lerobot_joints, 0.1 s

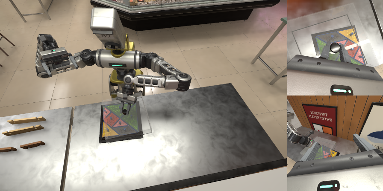R joints 74 64 -5 130 -81 80 16, 342 -193 1307, 72 64 -26, 69 -69 20, 110. L joints 105 41 -90 135 -111 84 82, 400 84 1033, 57 -14 -81, -24 -97 -1, 29. Torso joints 387. Base. Camera 800 246 1782, -58 -6 -81, -9 100 -1
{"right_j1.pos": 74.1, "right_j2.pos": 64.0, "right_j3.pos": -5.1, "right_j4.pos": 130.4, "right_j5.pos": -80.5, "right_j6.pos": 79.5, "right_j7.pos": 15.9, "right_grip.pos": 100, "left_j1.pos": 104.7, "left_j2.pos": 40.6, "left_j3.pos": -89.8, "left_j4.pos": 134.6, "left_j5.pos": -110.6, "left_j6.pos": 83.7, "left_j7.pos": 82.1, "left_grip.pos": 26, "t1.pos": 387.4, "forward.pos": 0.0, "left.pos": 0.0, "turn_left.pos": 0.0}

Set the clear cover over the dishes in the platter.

{"right_j1.pos": 74.1, "right_j2.pos": 64.0, "right_j3.pos": -5.1, "right_j4.pos": 130.4, "right_j5.pos": -80.5, "right_j6.pos": 79.5, "right_j7.pos": 16.0, "right_grip.pos": 100, "left_j1.pos": 102.9, "left_j2.pos": 34.0, "left_j3.pos": -89.9, "left_j4.pos": 133.7, "left_j5.pos": -112.8, "left_j6.pos": 82.8, "left_j7.pos": 83.0, "left_grip.pos": 17, "t1.pos": 387.5, "forward.pos": -0.1, "left.pos": 0.1, "turn_left.pos": 0.0}
